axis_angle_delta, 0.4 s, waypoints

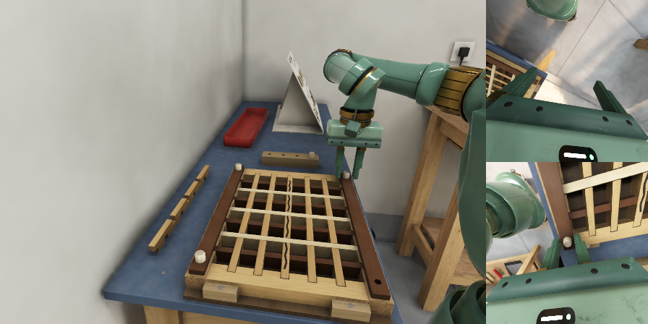R 390 -219 46, 0 0 -100, 94 -34 0, 28. L 356 206 221, 0 0 -100, 0 100 0, 110. Base. Camera 738 353 361, -16 -89 -42, -98 17 0

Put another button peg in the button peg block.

right position: 0.0 0.1 0.0; rotation: 0.11 -0.90 0.42 0.1; gripper: 0.0
left position: 0.0 0.0 0.0
base: 0.0 0.0 0.1
